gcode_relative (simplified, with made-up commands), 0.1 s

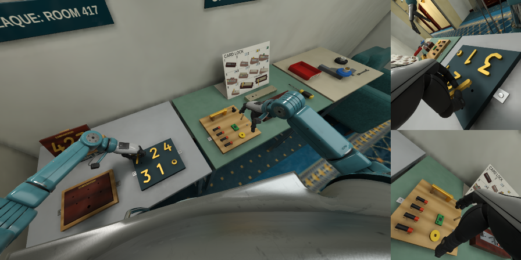R 413 -355 189, 0 0 -100, 100 0 0, 96, tips 15 -12 123, 21 106 124, 4 106 125. L 419 193 52, 0 -9 -100, 3 100 -9, 1, tips 18 -34 107, 19 -54 108, 6 -45 63. Base. Camera 94 -18 676, 55 -14 -82, -25 -97 0

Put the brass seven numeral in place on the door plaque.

T2 G91 G1 X-8.9 Y18.1 Z3.2 A0.0 B0.0 C0.3 S0.0
